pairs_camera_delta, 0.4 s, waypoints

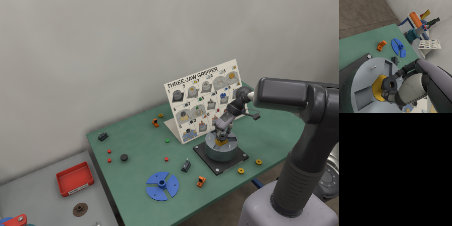R 227 101 1044, 4 75 66, -87 36 -35, 18, tips 13 19 104, 12 61 105, 5 38 53, -8 37 47. Base. Camera 1721, -5 -77 -64

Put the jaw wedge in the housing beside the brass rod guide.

position x=+0 y=+4 z=+4 rotation rx=+0.1 ry=-0.1 rz=+0.1 grip=-15 thumb thumb_x=+0 thumb_y=+12 thumb_z=-3 index index_x=+2 index_y=-13 index_z=-3 middle middle_x=+0 middle_y=+0 middle_z=+1 ring ring_x=+0 ring_y=+0 ring_z=+0 | base forward=+0 left=+0 turn_left=+0.0
